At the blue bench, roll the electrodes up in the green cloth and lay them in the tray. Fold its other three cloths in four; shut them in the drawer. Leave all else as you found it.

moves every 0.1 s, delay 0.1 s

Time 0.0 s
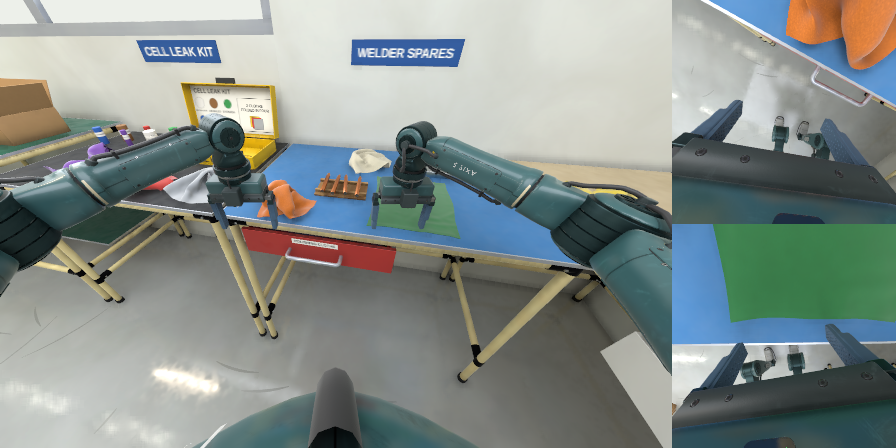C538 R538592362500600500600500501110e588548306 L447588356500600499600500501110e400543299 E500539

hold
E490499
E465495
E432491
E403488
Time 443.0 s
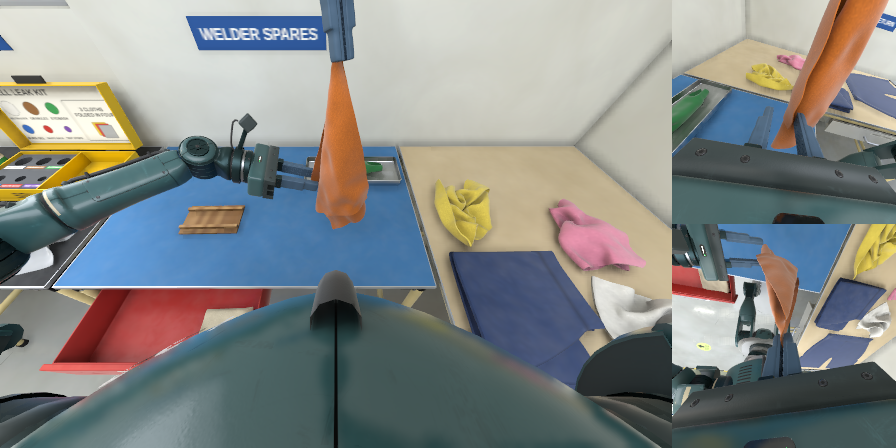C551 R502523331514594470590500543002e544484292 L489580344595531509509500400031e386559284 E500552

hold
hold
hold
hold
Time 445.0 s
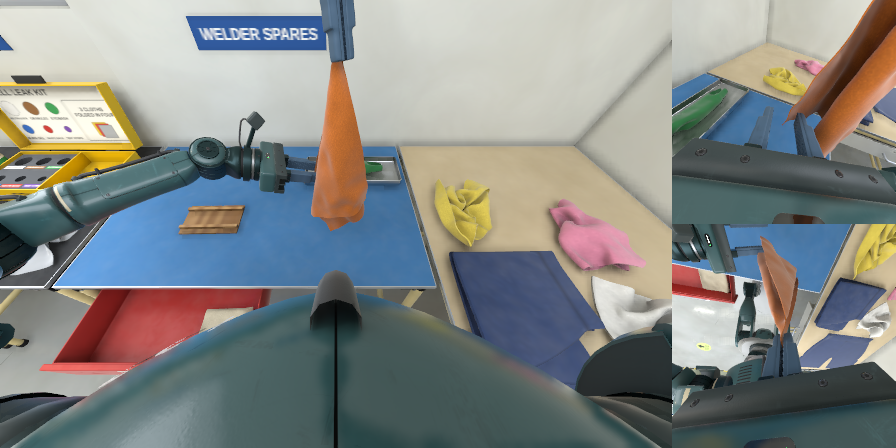C551 R502523331514594470590500543002e544484292 L491581351592531522523500403031e388558287 E500552

hold
hold
hold
hold
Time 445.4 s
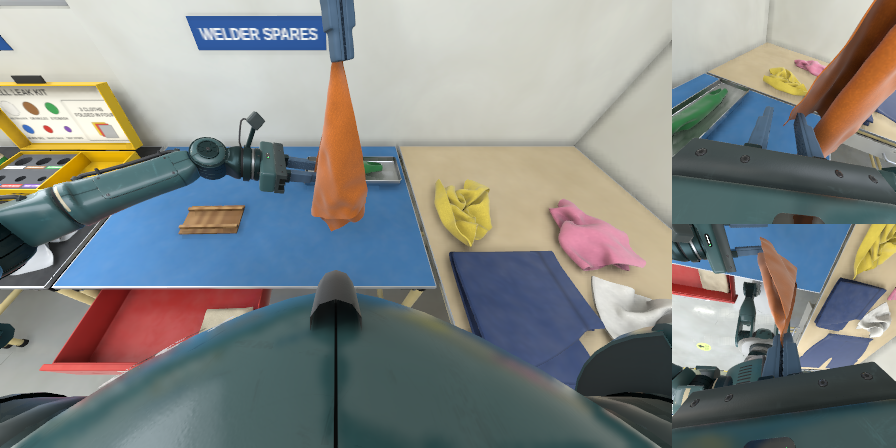C551 R502523331514594470590500543002e544484292 L491581351592531522523500403031e388558287 E500552

hold
hold
hold
hold
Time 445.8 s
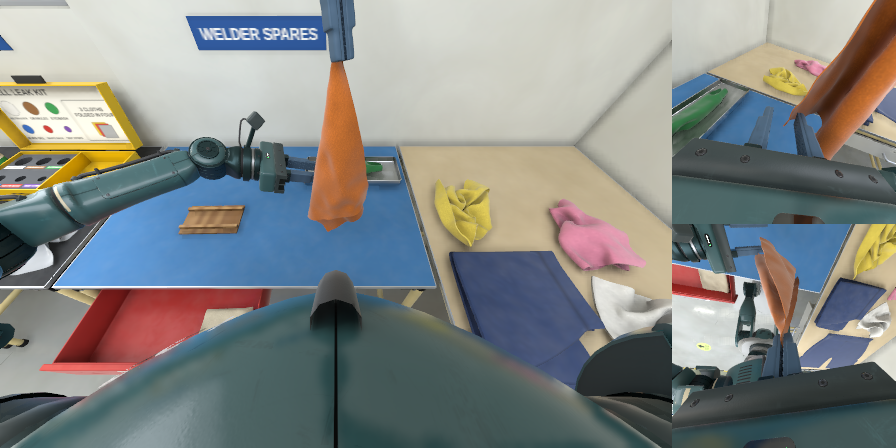C551 R502523331514594470590500543002e544484292 L491581351592531522523500403031e388558287 E500552

hold
hold
hold
hold
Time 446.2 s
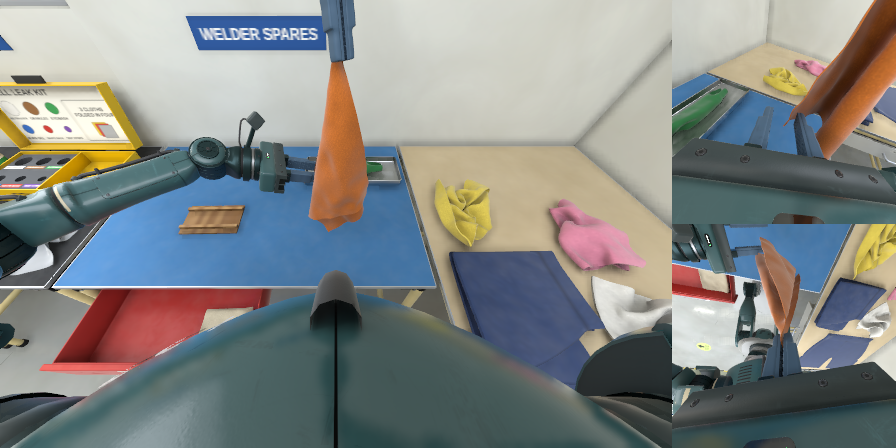C551 R502523331514594470590500543002e544484292 L491581351592531522523500403031e388558287 E500552

hold
hold
hold
hold
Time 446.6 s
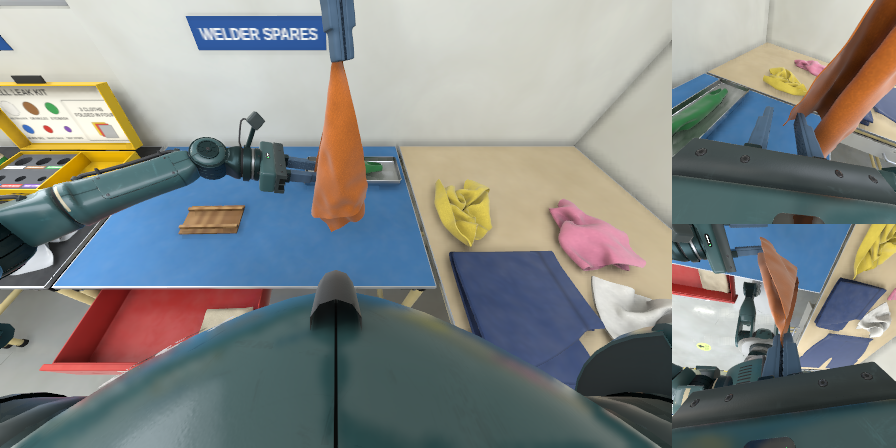C551 R502523331514594470590500543002e544484292 L491581351592531522523500403031e388558287 E500552

hold
hold
hold
hold
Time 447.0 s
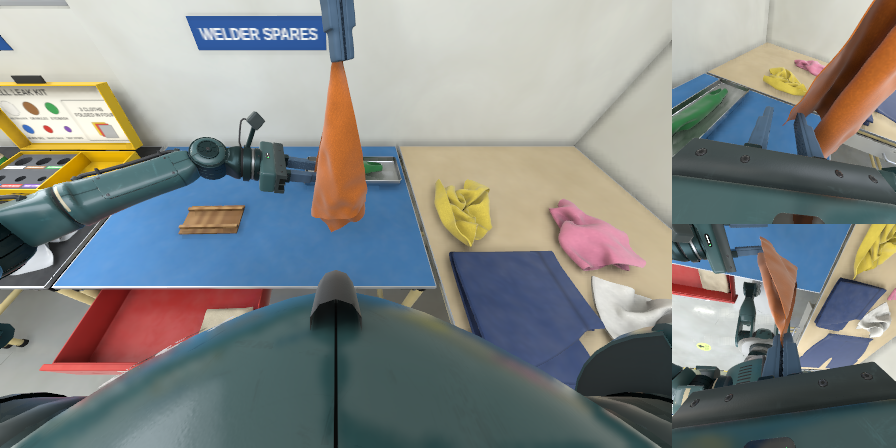C551 R502523331514594470590500543002e544484292 L491581351592531522523500403031e388558287 E500552

hold
hold
hold
hold
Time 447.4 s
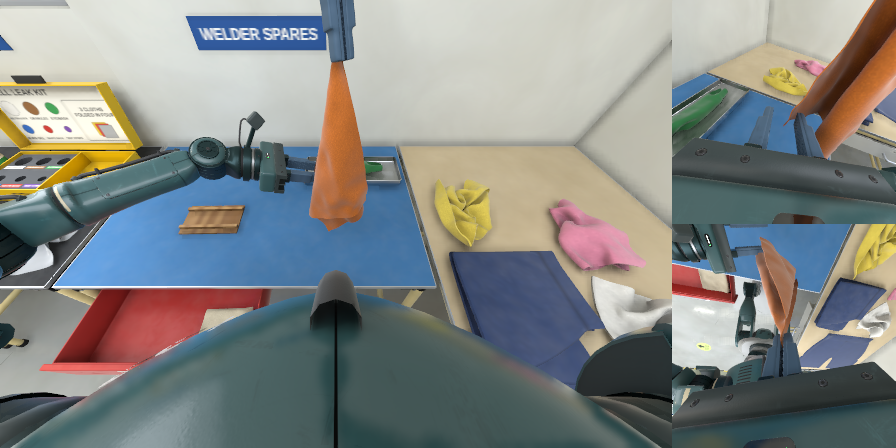C551 R502523331514594470590500543002e544484292 L491581351592531522523500403031e388558287 E500552

hold
hold
hold
hold
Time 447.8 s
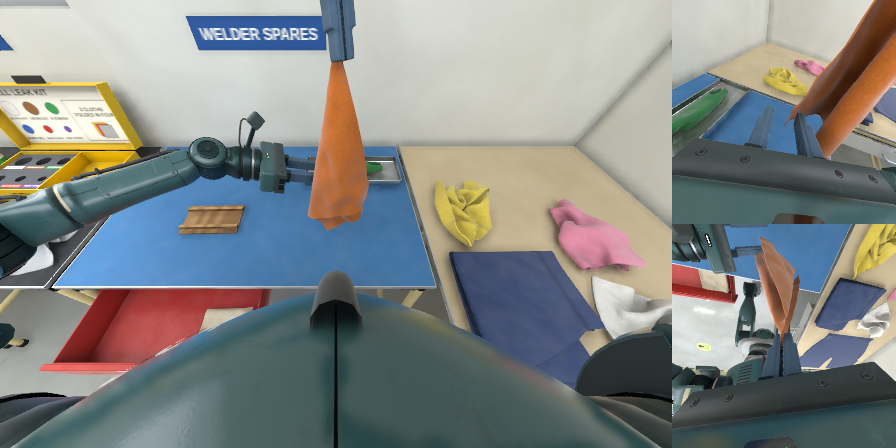C551 R502523331514594470590500543002e544484292 L491581351592531522523500403031e388558287 E500552

hold
hold
hold
hold
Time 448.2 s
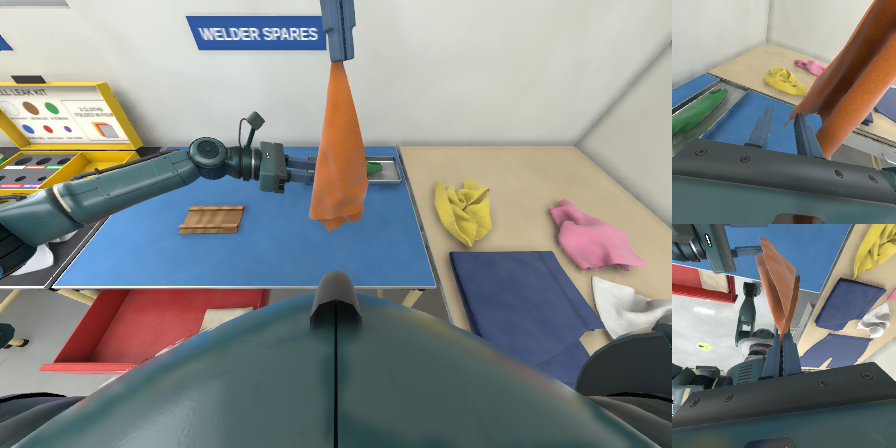C551 R502523331514594470590500543002e544484292 L491581351592531522523500403031e388558287 E500552

hold
hold
hold
hold
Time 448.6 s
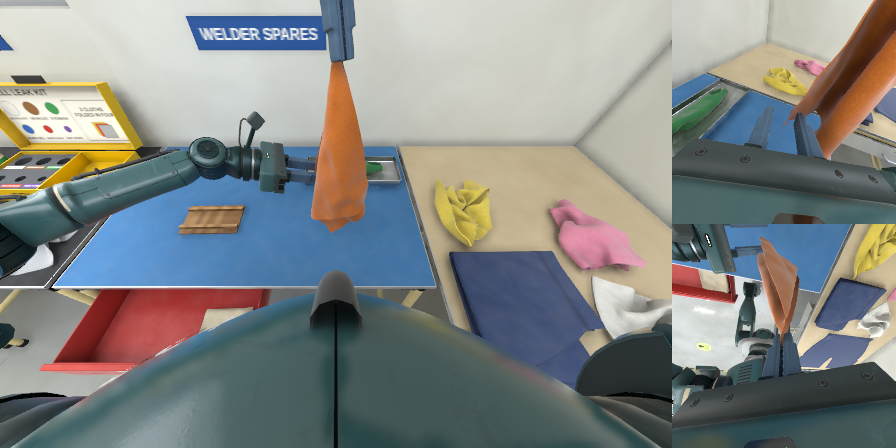C551 R502523331514594470590500543002e544484292 L491581351592531522523500403031e388558287 E500552

hold
L503498500
L505497501500500500492
L505498499
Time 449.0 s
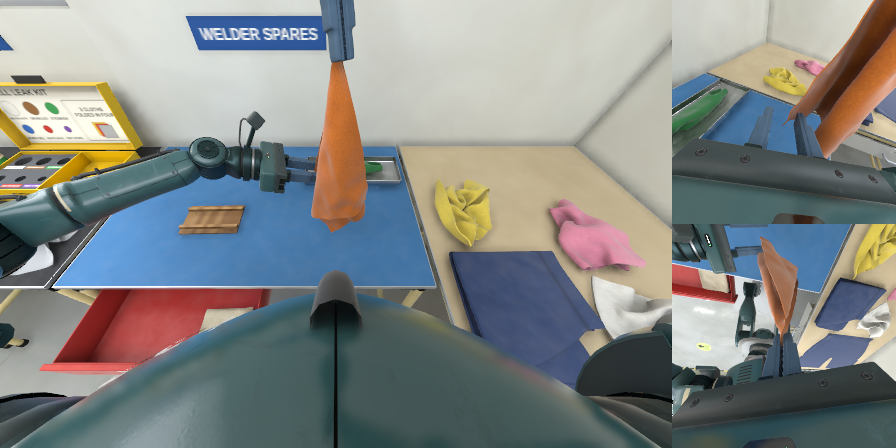C551 R502523331514594470590500543002e544484292 L492581351592531522523500403031e388558287 E500552

L503499497500500500487
L501500495
L500500495500500500493
L501501496
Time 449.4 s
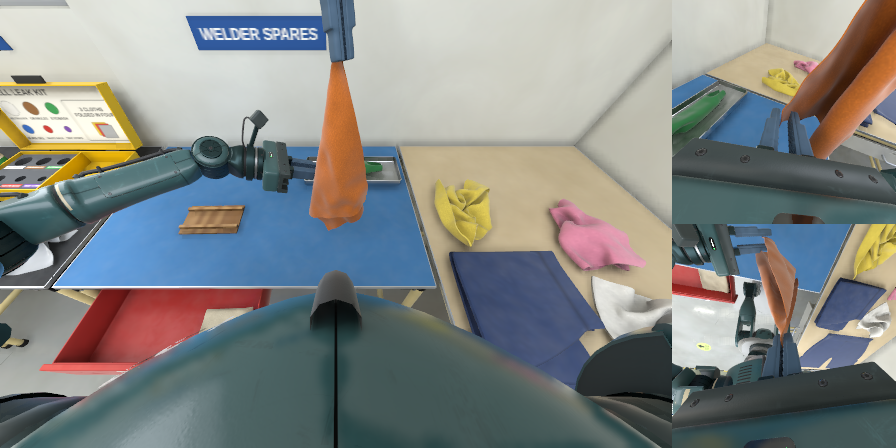C551 R502523331514594470590500543002e544484292 L493580350593531522523500403009e388557287 E500552

L501500496500500500495
L501500497
L500500498
hold
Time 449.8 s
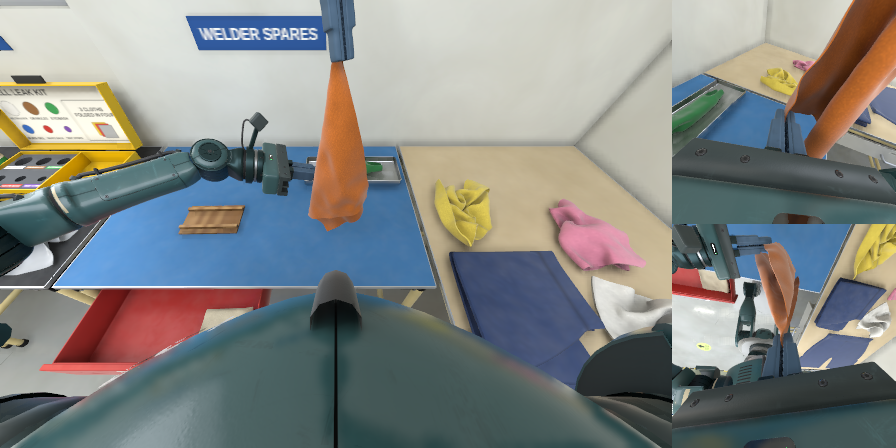C551 R502523331514594470590500543002e544484292 L494580349593531522523500403002e387557287 E500552

hold
hold
hold
hold
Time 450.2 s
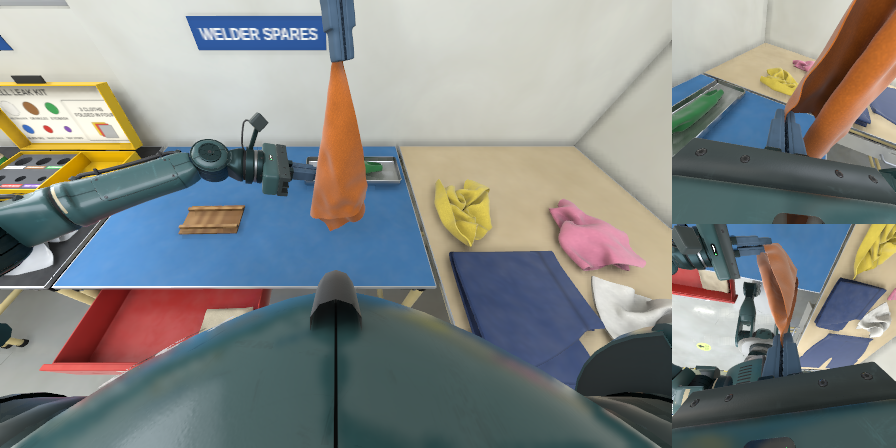C551 R502523331514594470590500543002e544484292 L494580349593531522523500403002e387557287 E500552

hold
hold
hold
hold
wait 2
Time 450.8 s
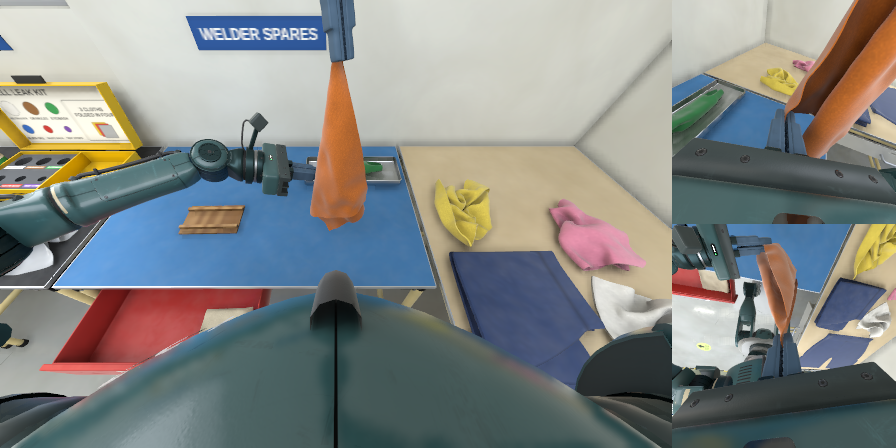C551 R502523331514594470590500543002e544484292 L494580349593531522523500403002e387557287 E500552

hold
hold
hold
hold
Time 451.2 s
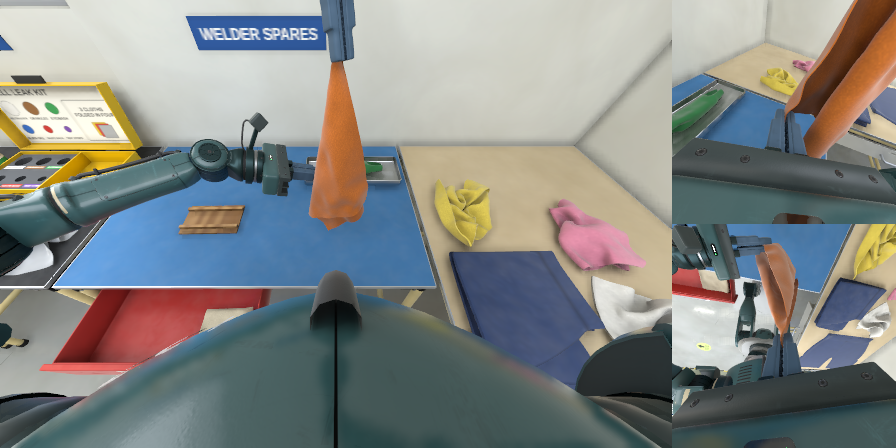C551 R502523331514594470590500543002e544484292 L494580349593531522523500403002e387557287 E500552

hold
hold
hold
hold
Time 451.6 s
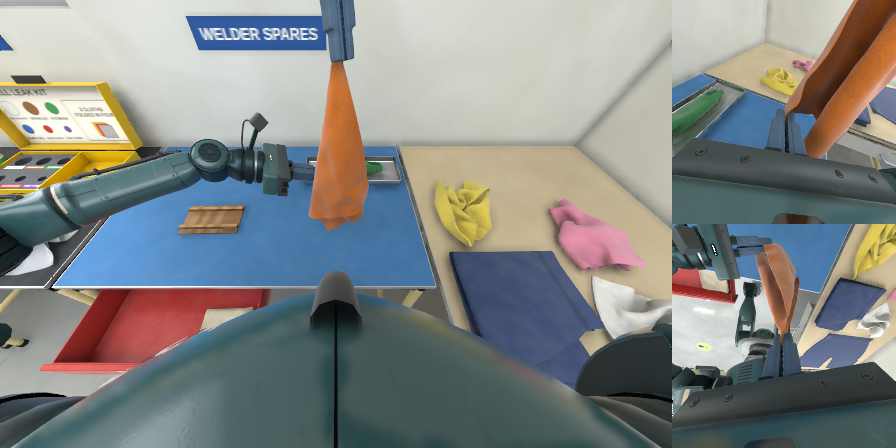C551 R502523331514594470590500543002e544484292 L494580349593531522523500403002e387557287 E500552

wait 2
R505502499500498501500 L498498498500500503500
R510504498500495502500 L495497495500501506500
R515506496501491503500e524495500 L491495492499502510500
R517508494502488503500e531497501 L489494490498502512500
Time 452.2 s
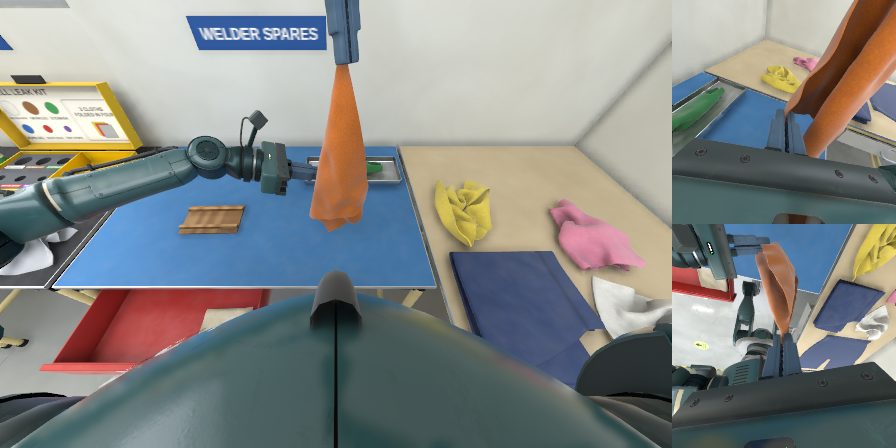C551 R505524330514595471588501547002e550483292 L492580347591537521522501402002e385552287 E500552

R519509494503487503500e534499501 L488493489498502514500
R519510494502487503500 L488493489498503514500
R518510495502487503500 L488493489499503514500
R518509495502487503500 L487494489499502514500
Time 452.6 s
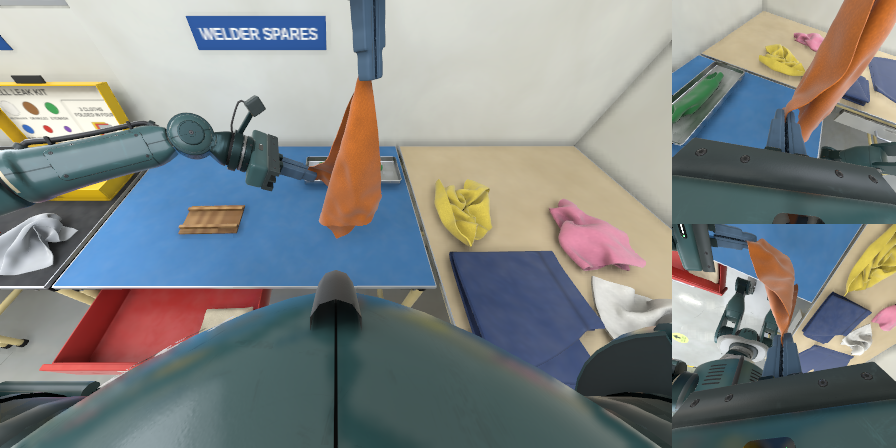C551 R512528328515596476579503562002e560482292 L488577343584552517519502402002e384543287 E500552

R517509495502487503500 L488494489498502514500
R517510495502487503500 L489493489498502514500e500478500
R516512496502487503500 L490493489498503514500e504479503
R515512496502487503500 L491492489498503514500e504481503
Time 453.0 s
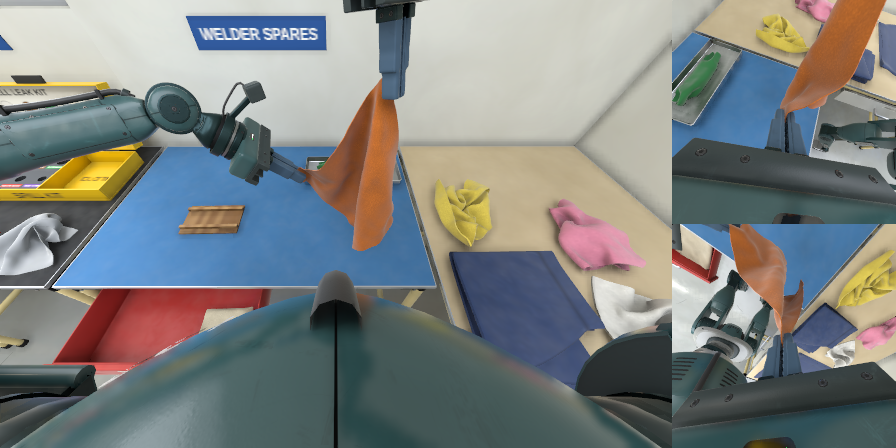C551 R519532326515597482565504576002e571482290 L482574338572569514516503401002e383534286 E500552

R515513495502487503500 L491490488498503514500e505481503
R514513495502487503500 L491489488499502514500
R513515496502487504500 L493489488499502514500
R512515497502487504500 L494489488498503513500
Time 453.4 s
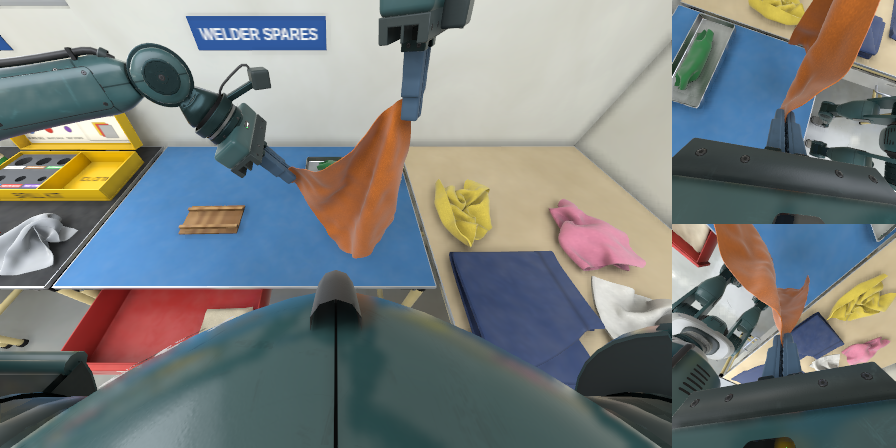C551 R525538324513598488549505587002e581484289 L478570333556582509511504401002e385526287 E500552

R512515496502487503500e519506495 L494488488498503513500
R510515496503487503500 L495487488498503514500
R509516496503487503500 L495487488498502514500
R509517497502487503500 L496487488498502514500
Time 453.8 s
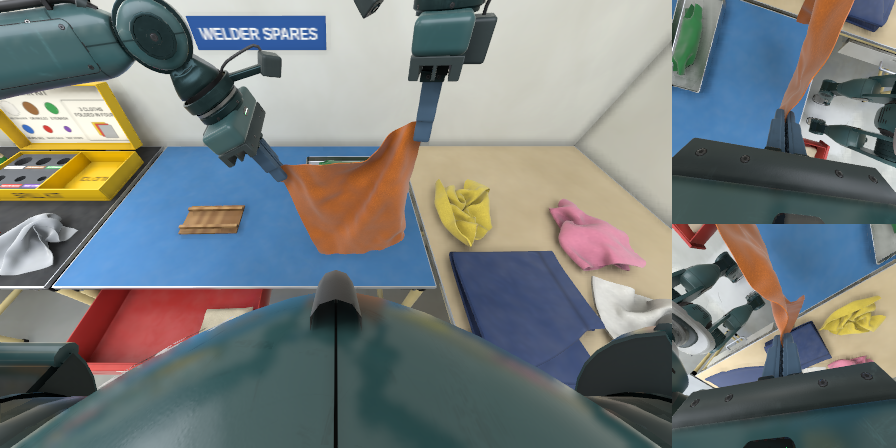C551 R530544322510599493531503595002e590487287 L476565328539592505507503400002e389519289 E500552

R508516497502487503500 L497486488499503514500
R507516496502487503500 L497486488499503513500
R506515497502489503500 L498487489498502512500
R505514498502490502500 L498489490498502511500
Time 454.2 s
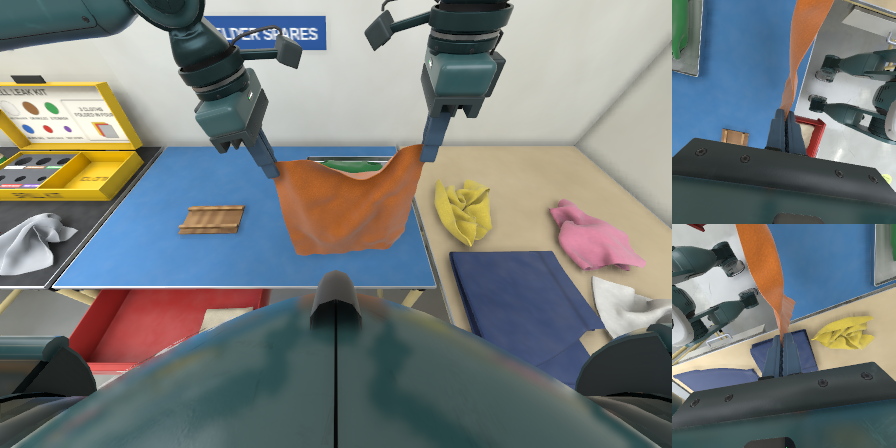C551 R534552321505600498510501600002e598493286 L474558323518598502503502400002e396509292 E500552

R503511498501492502500e507504497 L499492492499501508500
R502507498501495501500e505501497 L499494495499501506500e508489500
hold
R500501500500499500500
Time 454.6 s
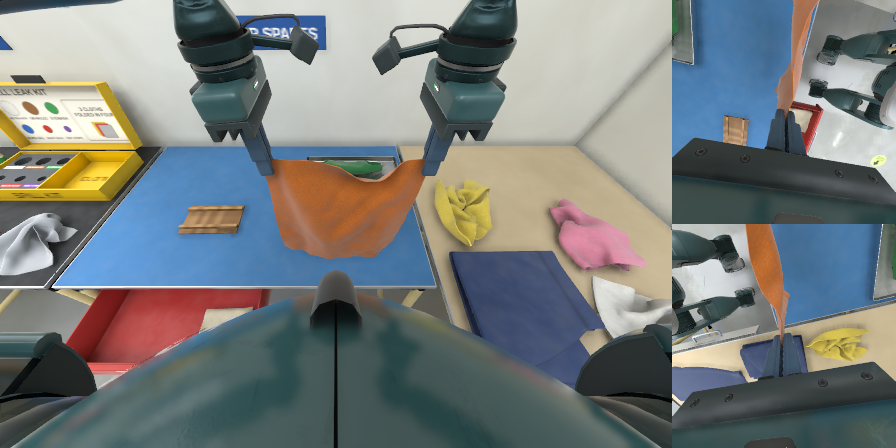C551 R535556320503600500500500600002e601494286 L474555320507600500501500400002e400505293 E500552

L500500500
R500500500
hold
hold
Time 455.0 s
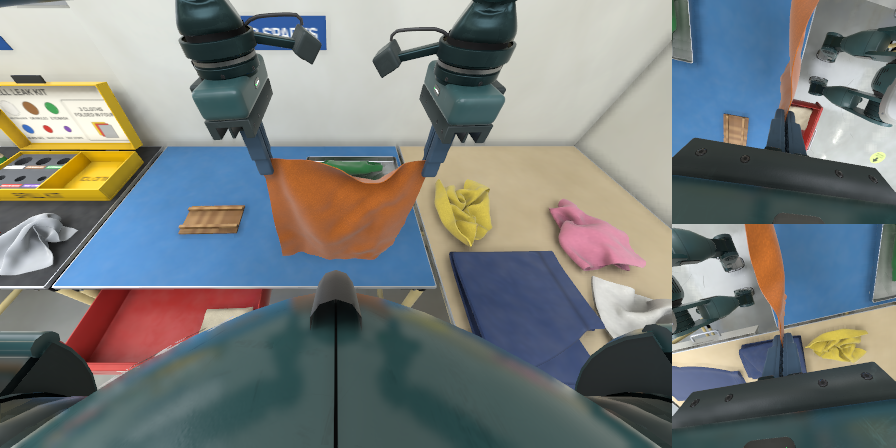C551 R535556320503600500500500600002e601495286 L474555320507600500501500400002e400505293 E500552

hold
hold
hold
hold
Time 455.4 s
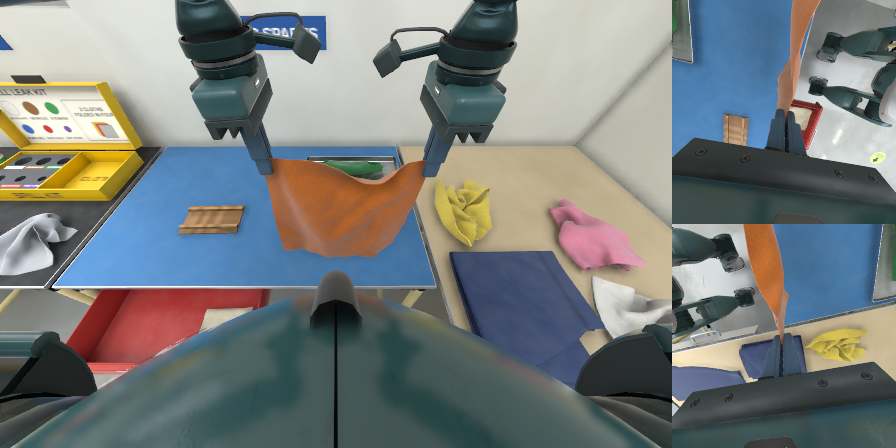C551 R535556320503600500500500600002e601495286 L474555320507600500501500400002e400505293 E500552

hold
hold
hold
hold
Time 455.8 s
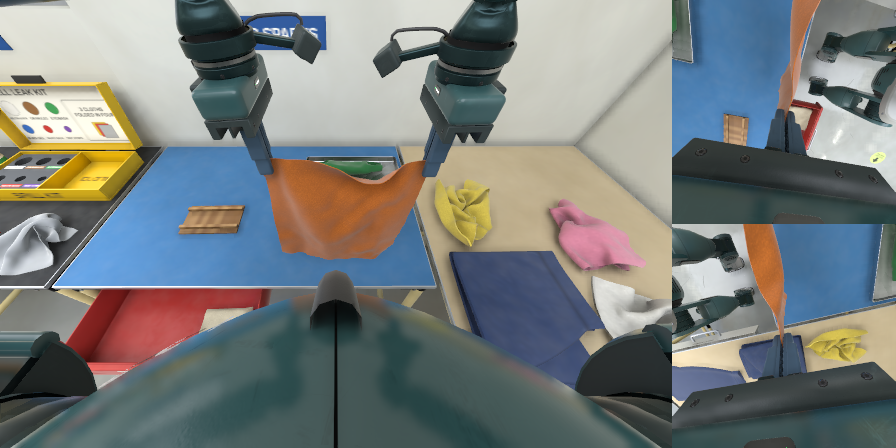C551 R535556320503600500500500600002e601495286 L474555320507600500501500400002e400505293 E500552

hold
hold
hold
hold
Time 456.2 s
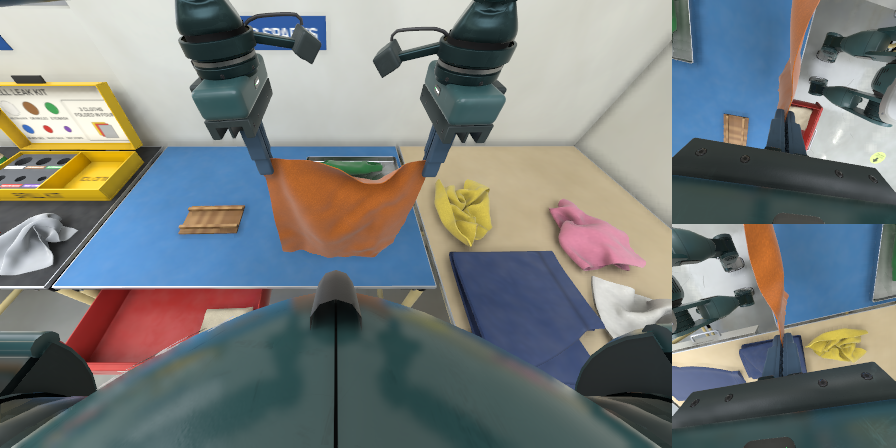C551 R535556320503600500500500600002e601495286 L474555320507600500501500400002e400505293 E500552

hold
hold
hold
hold
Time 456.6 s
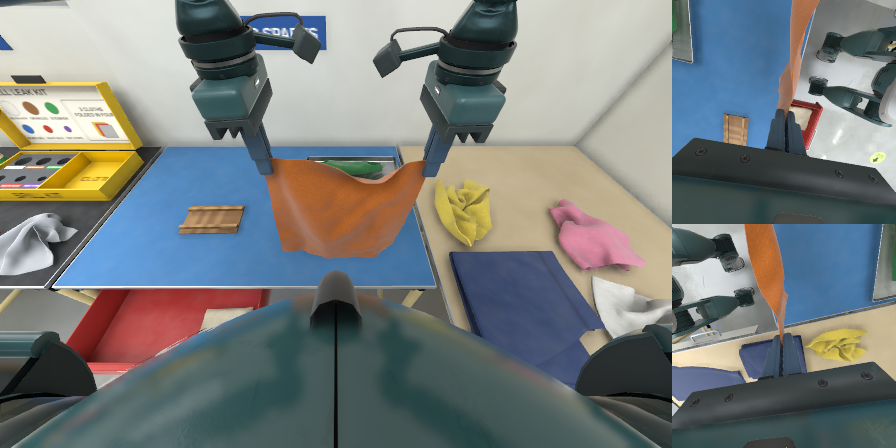C551 R535556320503600500500500600002e601495286 L474555320507600500501500400002e400505293 E500552

hold
R501506492500500501500 L498506492
R502512485 L496513484
R503520482500500502500 L495520482
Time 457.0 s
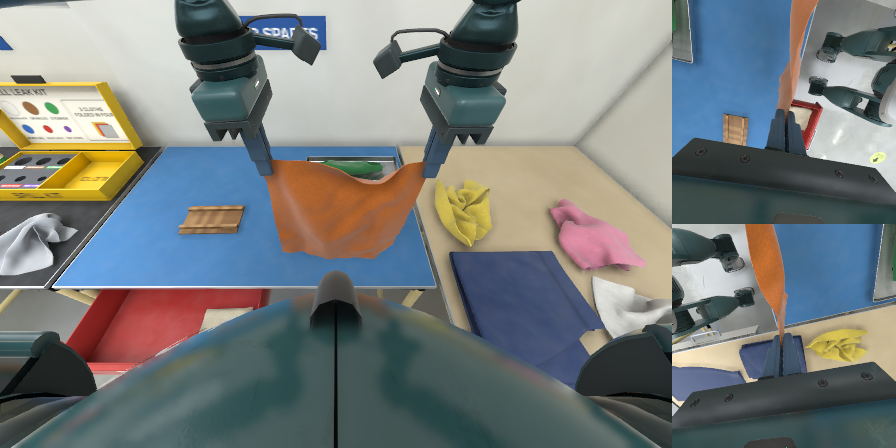C551 R536557319503600500500500600002e602495285 L473556318507600500501500400002e399505292 E500552

R502526485500500503500 L495526485
R501530497e505510504 L497530497
R500532509e497509510 L499531509
R500532518 L499531518
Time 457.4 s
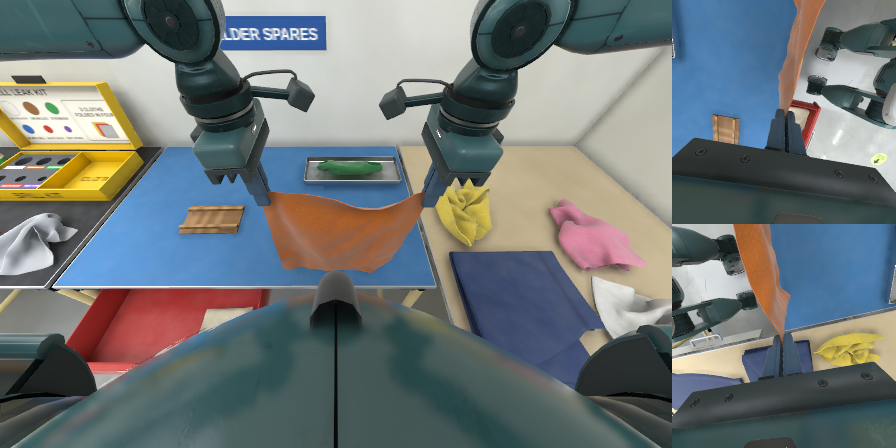C551 R537568314500600501500499600002e605499285 L472566313507600500501500400002e396509292 E500552

R500530523 L500530522
R500528525 L500528524e506511509
R500526526 L500527526
R500526526 L500526527
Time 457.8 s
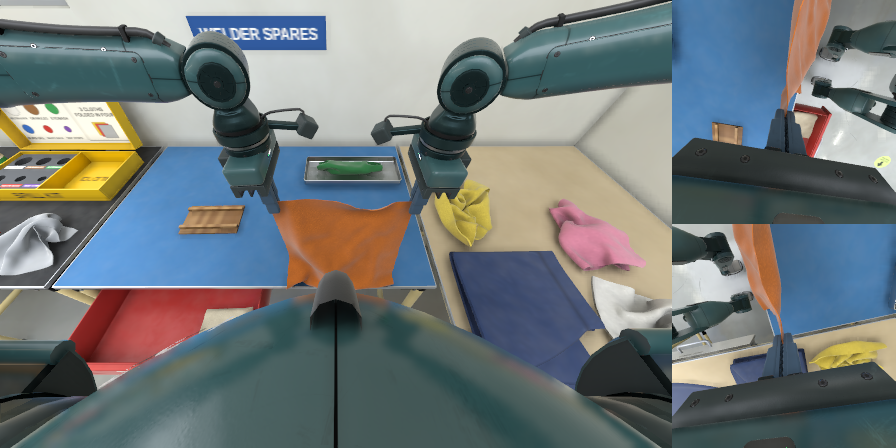C551 R536582324500600500500500600002e601506293 L471580323507600499501499400002e399517297 E500552

R500526527 L500526527
R500526527e488512514 L500525527
R500525526 L500525526
R500525526 L500526526
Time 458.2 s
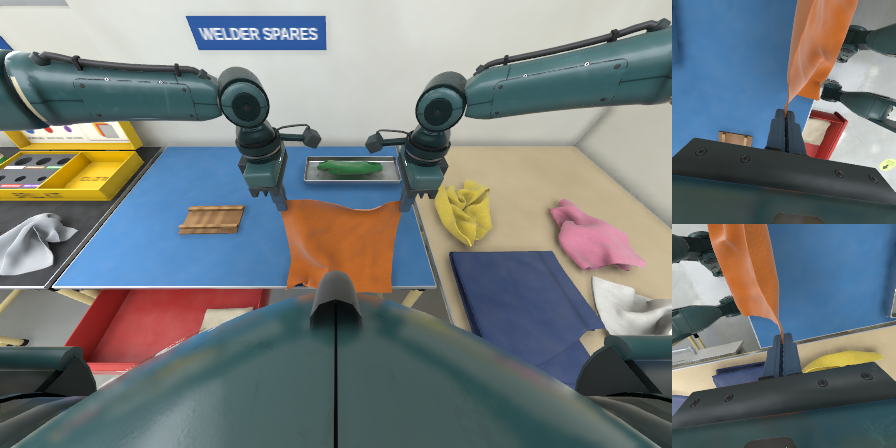C551 R536592334500600500500500600002e598511298 L471590333507600499501499400002e402522301 E500552

R500525526 L500525526
R500524527 L500524527501500500500e513512509
R500523528502500500500 L500524528502500500500e513511508
R500523529 L500523528503500500500e513514508
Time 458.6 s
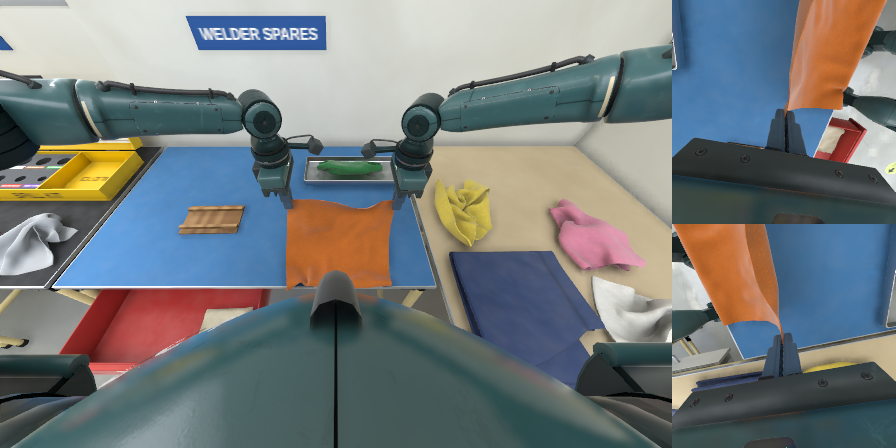C551 R536603345499600500500500600002e592518304 L471601345507600499501499400002e407528305 E500552

R500523529503500500500 L500522528503500500500e514515508
R500520526503500500500 L500520527503500500500e514513507
R500517523503500500500 L500517523503500500500e513511506
R500512518 L500512518
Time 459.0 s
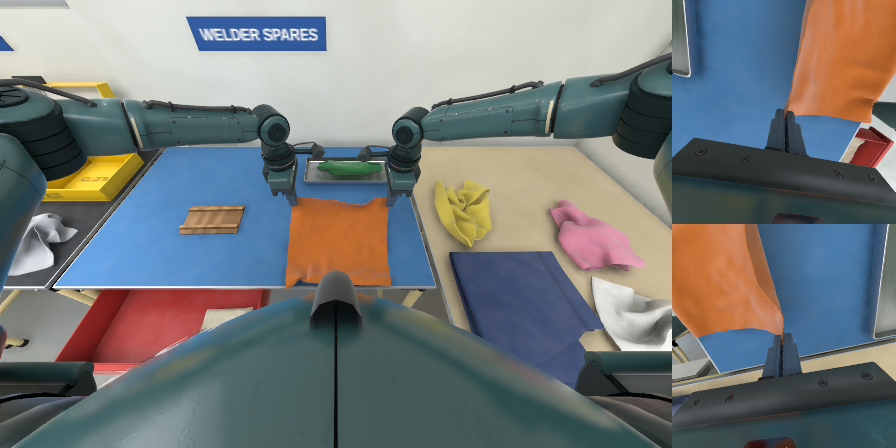C551 R536612357499600503500497600002e586526308 L471611356506600503501503400002e413534308 E500552

R500507512502500500500 L500507513
R500504506 L500504506
hold
L500500500501500500500
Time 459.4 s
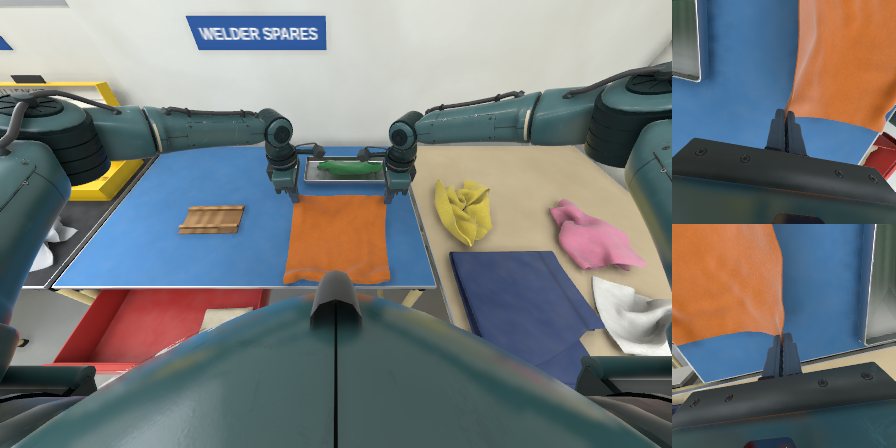C551 R536616363499600505500495600002e583529310 L471615362506600504501504400002e417537310 E500552

hold
R500500500
hold
hold
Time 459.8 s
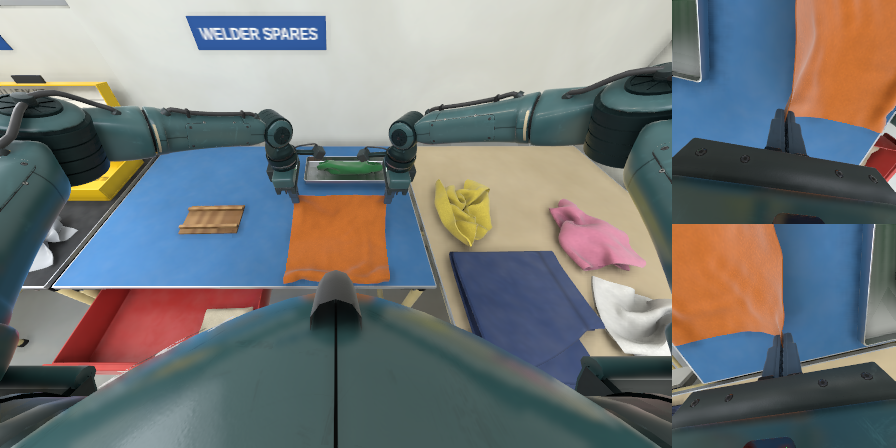C551 R536616363499600506500494600002e583529310 L471615362506600505501505400002e416537310 E500552

hold
L500500501
hold
hold
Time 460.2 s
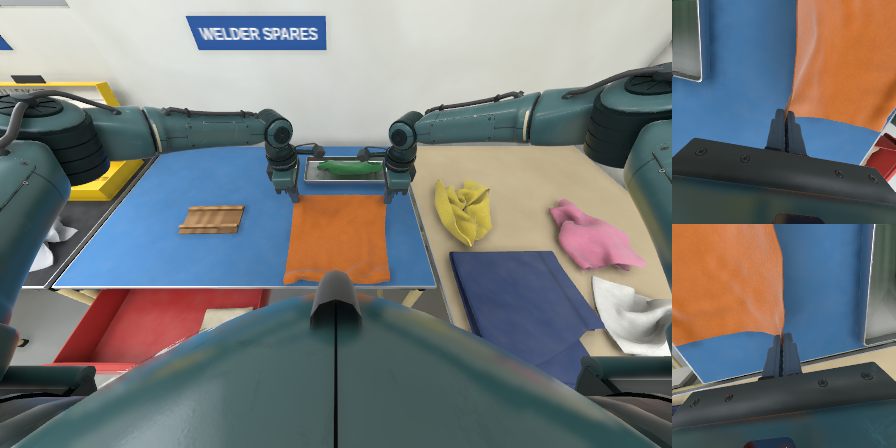C551 R536616363499600506500494600002e583529310 L471615362506600505501505400002e416537310 E500552

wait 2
R500497496503500500500 L500497495503501500500
R499495491506500500500 L499494489506500500500
R499493484510500500500 L498492483510500500500
R499493479512500500500e521488489 L498493479513500500500
